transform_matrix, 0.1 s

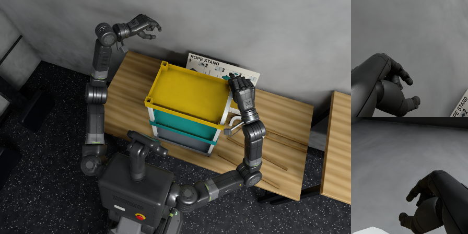R 563 -243 610, 77 63 -9, 1 13 99, 13, tips 15 28 124, 15 67 124, 7 43 73, -10 40 65, -22 39 59. L 691 123 595, 45 -47 -76, -61 46 -65, 12, tips 15 -27 125, 15 -66 125, 6 -43 74, -10 -41 66, -21 -39 60. Base. Camera -14 -225 1437, 38 14 -91, 34 -94 0
right matrix: -0.636 0.012 0.772 0.563 0.766 0.130 0.629 -0.243 -0.093 0.991 -0.091 0.610; gripper: 0.013; thumb: 0.015 0.028 0.124; index: 0.015 0.067 0.124; middle: 0.007 0.043 0.073; ring: -0.010 0.040 0.065; little: -0.022 0.039 0.059
left matrix: -0.654 -0.607 0.452 0.691 -0.753 0.462 -0.469 0.123 0.076 -0.647 -0.758 0.595; gripper: 0.012; thumb: 0.015 -0.027 0.125; index: 0.015 -0.066 0.125; middle: 0.006 -0.043 0.074; ring: -0.010 -0.041 0.066; little: -0.021 -0.039 0.060
base: 0.000 0.000 0.000

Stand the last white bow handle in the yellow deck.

right matrix: -0.570 0.079 0.818 0.571 0.818 0.151 0.556 -0.277 -0.080 0.985 -0.151 0.606; gripper: 0.012; index: 0.015 0.067 0.125; middle: 0.006 0.043 0.074; ring: -0.010 0.041 0.066; little: -0.021 0.039 0.060
left matrix: -0.654 -0.607 0.452 0.691 -0.753 0.462 -0.469 0.123 0.076 -0.647 -0.759 0.595; gripper: 0.013; index: 0.015 -0.065 0.125
